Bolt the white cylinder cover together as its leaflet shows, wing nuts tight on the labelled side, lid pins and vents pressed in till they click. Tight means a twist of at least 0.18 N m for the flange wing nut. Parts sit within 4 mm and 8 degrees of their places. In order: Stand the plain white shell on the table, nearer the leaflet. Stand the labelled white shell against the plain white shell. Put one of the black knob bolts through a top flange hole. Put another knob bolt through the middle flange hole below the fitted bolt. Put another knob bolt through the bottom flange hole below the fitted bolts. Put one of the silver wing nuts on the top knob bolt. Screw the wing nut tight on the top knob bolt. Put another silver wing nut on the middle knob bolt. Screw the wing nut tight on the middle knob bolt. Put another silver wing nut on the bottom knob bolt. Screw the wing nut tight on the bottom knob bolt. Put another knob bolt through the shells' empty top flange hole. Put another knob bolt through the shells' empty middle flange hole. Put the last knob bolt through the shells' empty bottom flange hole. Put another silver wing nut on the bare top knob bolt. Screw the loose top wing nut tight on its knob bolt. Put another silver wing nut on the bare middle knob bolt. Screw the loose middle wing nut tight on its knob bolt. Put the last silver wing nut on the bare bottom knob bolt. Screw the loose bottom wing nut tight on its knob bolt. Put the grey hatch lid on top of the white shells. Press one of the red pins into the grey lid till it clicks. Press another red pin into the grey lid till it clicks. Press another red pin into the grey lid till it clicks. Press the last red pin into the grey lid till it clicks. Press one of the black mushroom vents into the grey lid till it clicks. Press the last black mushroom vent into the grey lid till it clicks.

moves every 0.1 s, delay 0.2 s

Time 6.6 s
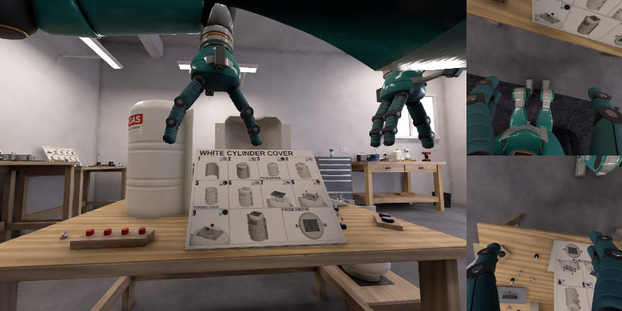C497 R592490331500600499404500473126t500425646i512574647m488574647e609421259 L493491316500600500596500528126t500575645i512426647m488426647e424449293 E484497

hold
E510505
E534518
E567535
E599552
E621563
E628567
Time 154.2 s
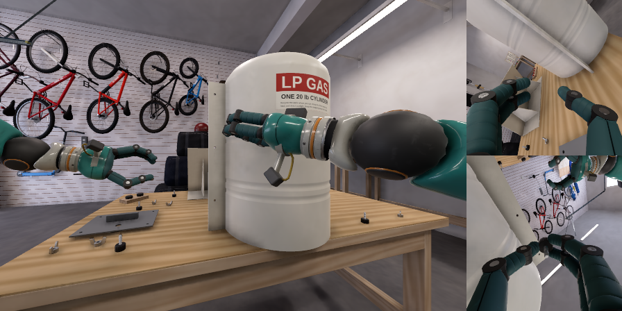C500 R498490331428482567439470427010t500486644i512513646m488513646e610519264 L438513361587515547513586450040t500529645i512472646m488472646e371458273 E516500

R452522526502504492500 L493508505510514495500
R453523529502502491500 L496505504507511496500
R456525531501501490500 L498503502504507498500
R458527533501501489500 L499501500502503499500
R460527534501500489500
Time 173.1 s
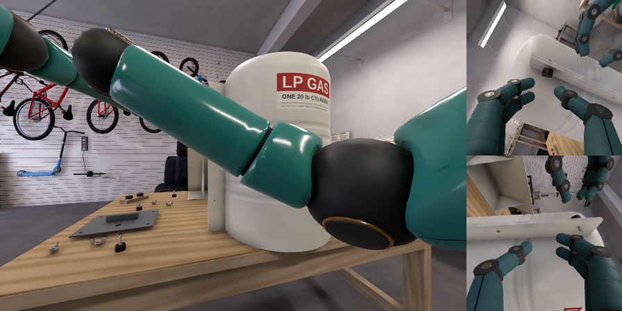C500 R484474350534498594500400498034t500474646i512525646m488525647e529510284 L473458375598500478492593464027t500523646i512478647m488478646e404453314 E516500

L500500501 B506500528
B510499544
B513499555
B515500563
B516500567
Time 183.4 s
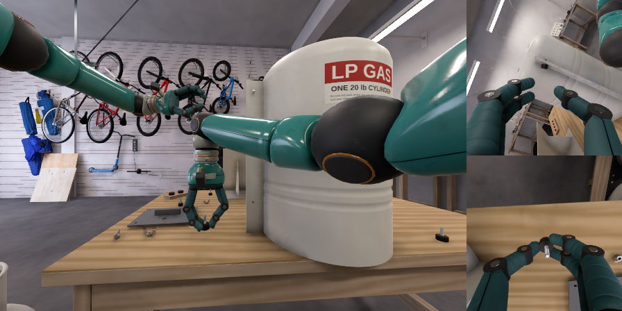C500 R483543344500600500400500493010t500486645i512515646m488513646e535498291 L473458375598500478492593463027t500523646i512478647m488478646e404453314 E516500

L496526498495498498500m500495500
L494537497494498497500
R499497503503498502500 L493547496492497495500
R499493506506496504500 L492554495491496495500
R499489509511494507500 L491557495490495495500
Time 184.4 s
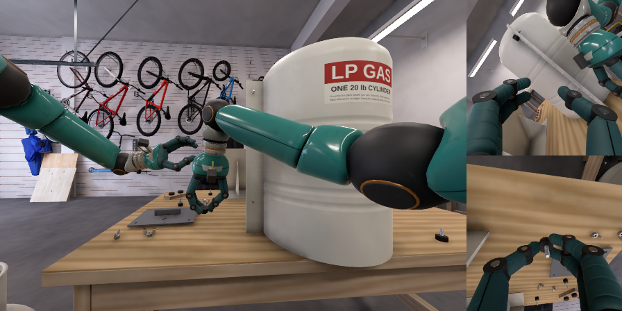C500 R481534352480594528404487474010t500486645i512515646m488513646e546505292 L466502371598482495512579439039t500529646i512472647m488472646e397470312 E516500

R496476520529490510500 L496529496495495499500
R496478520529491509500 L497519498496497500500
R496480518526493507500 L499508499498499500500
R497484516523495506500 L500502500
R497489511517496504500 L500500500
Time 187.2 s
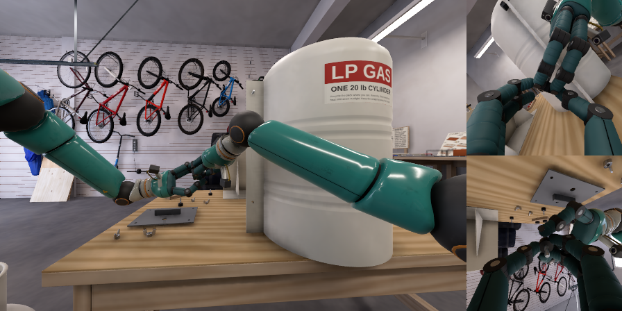C500 R477515368449545574417498444010t500486645i512514646m488513646e564518286 L475519371597479506520569430026t500522645i512479646m488479646e400480315 E516500

Lt500501500i500505500m500505500
Li500500499m500505500
Lt500501500i500499500m500505500
Lm500505500
Lm500505500
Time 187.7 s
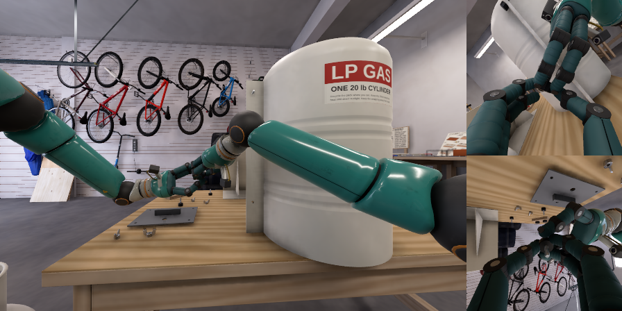C500 R477515368449545574417498444010t500486645i512514646m488513646e564518286 L475519371597479506520569430019t500521645i512484647m488487647e400480315 E516500

Lm500505500
Rt500527485i500475488 Lt500499500i500501500m500501500
Lt500491498i500507498m500505498
Lt500497500i500504500m500503500
Lt500497499i500504499m500503499
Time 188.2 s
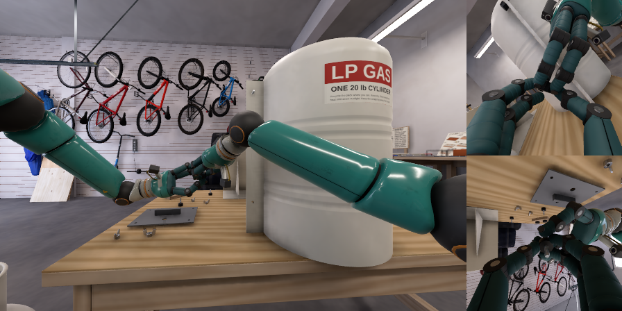C500 R477515368449545574417498444010t500486645i512514646m488512646e564518286 L475519371597479506520569430016t500521645i512483647m488493647e400480315 E516500

Lt500486494i500513495m500510495
Lt500475487i500521490m500518489
Lt500473485i500524488m500518489
Lt500475487i500526488
R501501500500500500500 Lm500508496
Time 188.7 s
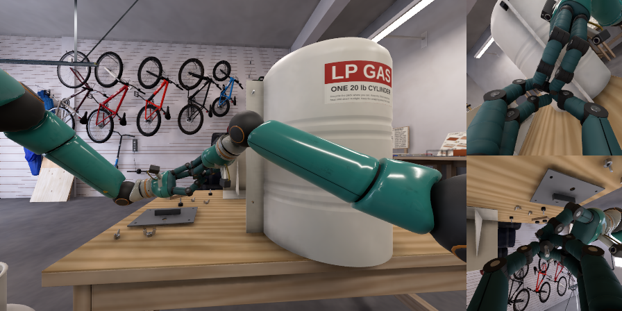C500 R477515368449544574417498444010t500486645i512514646m488512646e564518286 L475519371597479506519569430002t500515643i512484646m488507640e400480315 E516500

Li500527487
Lm500508496
Lm500508495
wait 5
Rt500515494i500487495m500488495
Rt500501500i500499500m500499500
Rt500499500i500501500m500501500
Rt500498500i500502500m500502500 L499499500t500479490i500526488m500506496
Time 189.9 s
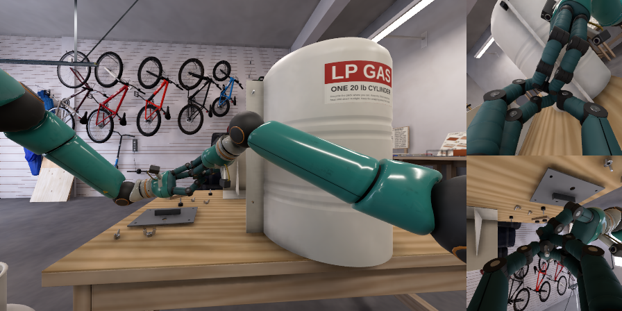C500 R477515368449544574417498444010t500486645i512515646m488513646e564518286 L475519371597479506520569430000t500514643i512484646m488509640e400480315 E516500

Rt500497499i500503499m500503499 Lt500485494i500522491m500502499
Rt500492500i500507500m500508500 Lt500491497i500517493m500498501
Rt500492500i500508499m500509500 Lt500492498i500515494m500497502
R500500500i500508500m500508500 Lt500491497
Ri500506500m500503500
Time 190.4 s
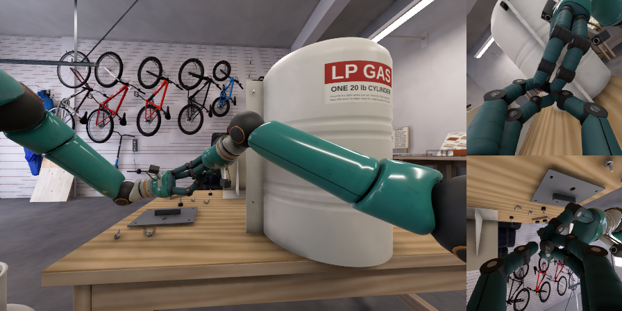C500 R477515368449544574417498444020t500481645i512519646m488518646e564518286 L475519371597479506520569430002t500515644i512485646m488508640e400480315 E516500

Ri500502500
Ri500498500m500499500
hold
R501499498
R503497495
R507494491
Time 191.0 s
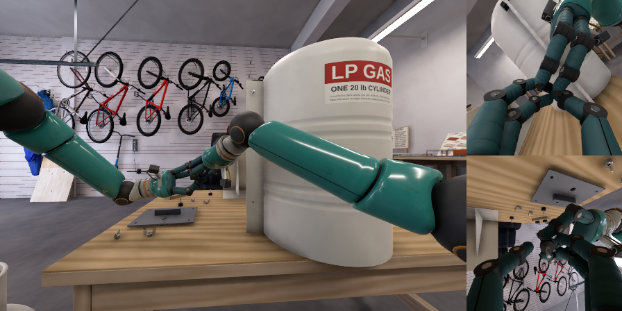C500 R477515368449544574417498444032t500476645i512525646m488524646e564518286 L475519371597479506520569430003t500516645i512485646m488506641e400480315 E516500

R510491486
R510491485
R507493489
R505496494
hold
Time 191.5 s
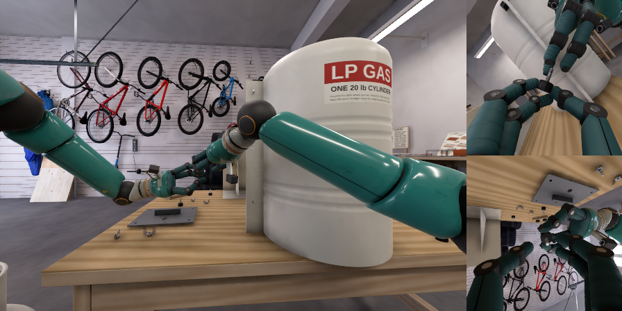C500 R481511362449544574417498444031t500476645i512524646m488524646e568520285 L475519371597479506520569430003t500516645i512485646m488506641e400480315 E516500

R500500499
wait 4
R499499501
hold
hold
hold
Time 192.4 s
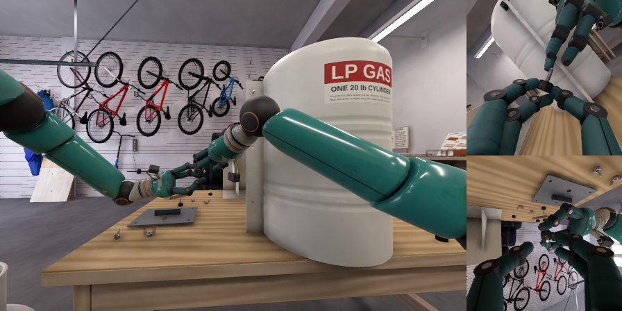C500 R482511361449544574417498444031t500476645i512524646m488524646e569520285 L475519371597479506520569430003t500516645i512485646m488506641e400480315 E516500

L494500503
L486500507
L478500511
L473500514
L476500513
L484500509
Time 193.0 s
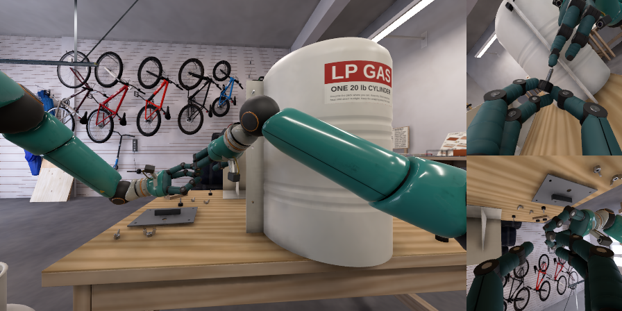C500 R482510361449544574417498444031t500476645i512524646m488524646e569519285 L469519374598479506519569430003t500516645i512485646m488506641e400481315 E516500

L492500504t500490496i500516494
hold
L500500500
hold
R499500499
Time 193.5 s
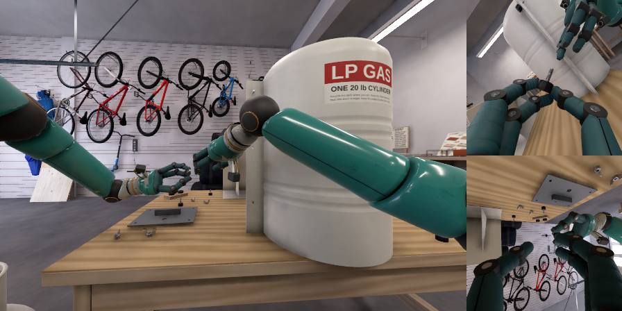C500 R482510361449544574417498444031t500476645i512524646m488524646e569519285 L461519377598479506519569430003t500516645i512485646m488506641e401484316 E516500

R496498498
R492495495
R485490491
R478485488
R470481484
R465478481
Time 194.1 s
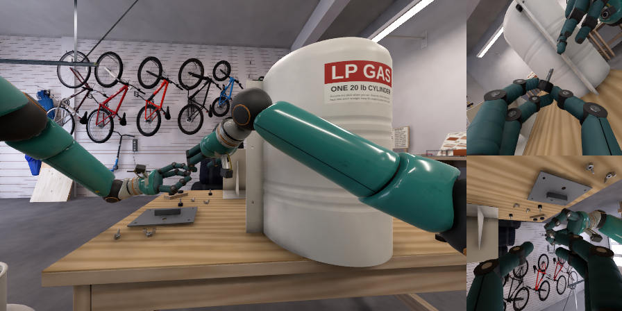C500 R477507358449544574417498444031t500475645i512524646m488524646e566519286 L461519377598479506519569430003t500516645i512485646m488506641e401484316 E516500

R463476479
R465477480
R469479482
R475484486
R482488490
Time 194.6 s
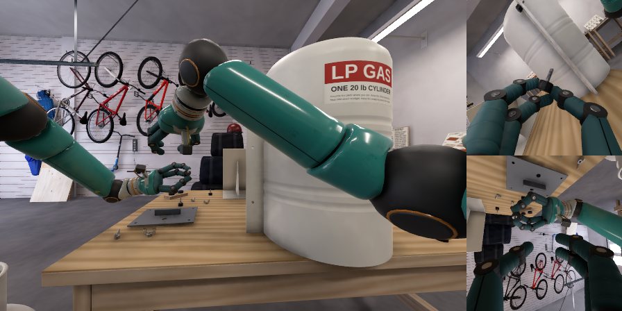C500 R458495347449544574417498444031t500475645i512524646m488524646e551511290 L461519377598479506519569430003t500516645i512485646m488506641e401484316 E516500

R489493494
R495497497
R498499499
hold
hold
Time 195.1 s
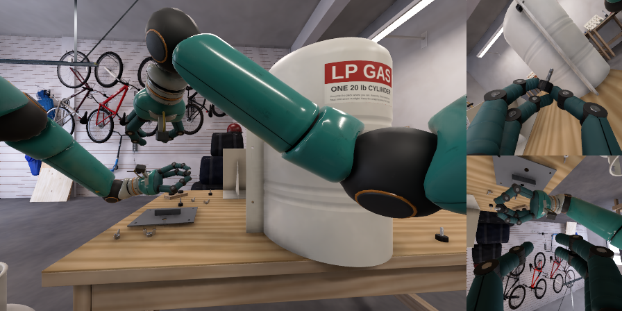C500 R451491343449544574417498444031t500475645i512524646m488524646e542506290 L461519377598479506519569430003t500516645i512485646m488506641e401484316 E516500

hold
B500495496
B500487489
B499479481
B499474476
B499472474
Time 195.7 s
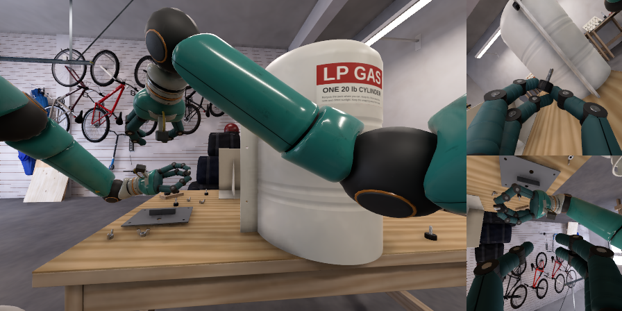C500 R451491343449545574417498444031t500475645i512524646m488524646e541506291 L461519378597479506519569430003t500516645i512485646m488506641e400484315 E516500

B499474476
B499478480
B499485487
hold
hold
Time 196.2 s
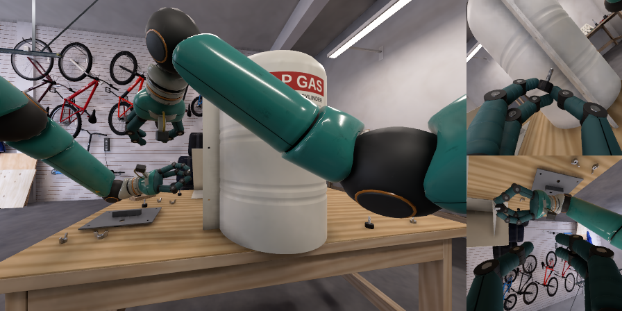C500 R451491343449544574417498444031t500475645i512524646m488524646e541506291 L461519377598479506519569430003t500516645i512485646m488506641e400484315 E516500

hold
hold
hold
hold
hold
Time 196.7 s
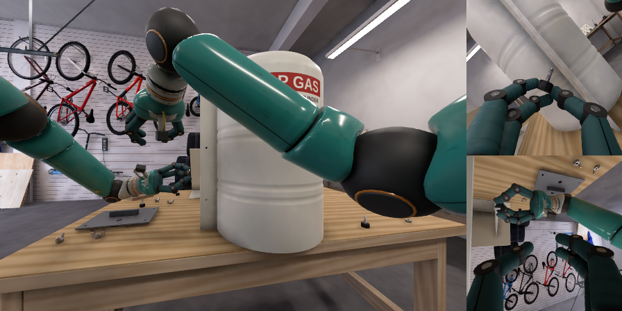C500 R451491343449544574417498444031t500475645i512524646m488524646e542506290 L461519377598479506519569430003t500516645i512485646m488506641e401484316 E516500

R498498498498502502500t500504500i500496500m500496500 L494496500501501501500
R495495496495506504500 L488491500503502501500
R491491495493511507500i500496500m500496500 L483482501507503502500
R489489493491515509500t500500501i500500501m500500501 L483473502511505504500
R491487492489519512500t500507498i500495499m500494499 L494468503514508506500
R493486493489524515500t500502500i500497500m500498500e469484493 L508466503517509507500
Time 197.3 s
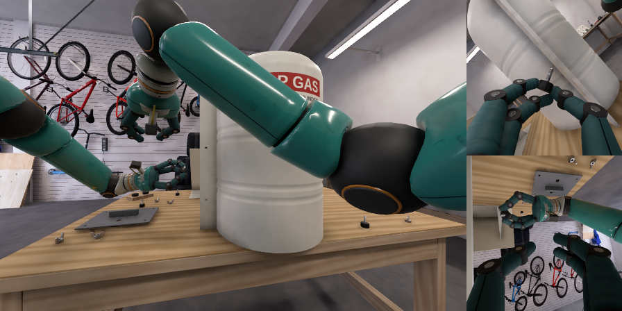C500 R449488342453546575413489452024t500479645i512521646m488520646e537505289 L457515378598480502516573434003t500516645i512485646m488506641e400483315 E516500

R497488495492527516500t500508498i500493498m500493498e480476499 L528471503517508507500
R501489498496527517500t500498501i500501500m500501500e489473503 L541479502514507506500
R507490501499526518500i500501501e493480502 L542487501510505504500
R511492503501526518500e495484501 L535492499507503503500
R514495504504526519500m500501501e495493499 L522496498504501502500
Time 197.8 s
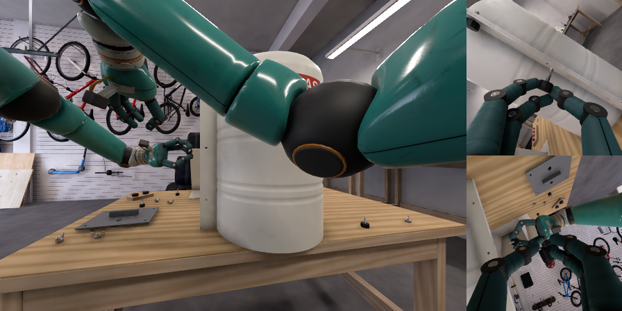C500 R447482339474549583409459496014t500485644i512516645m488516646e524495288 L465500379599495484498590456003t500516645i512485646m488506641e406474319 E516500

R518496506507525519500e496503497 L512499498502501501500
R521498508510523520500e499510497
R524499510512522520500 L502500499500500500500t500489496i500518492m500501499
R528500511514521521500 Lt500486494i500520491m500503498
R529501512516519521500 Lt500483493i500522490m500505497
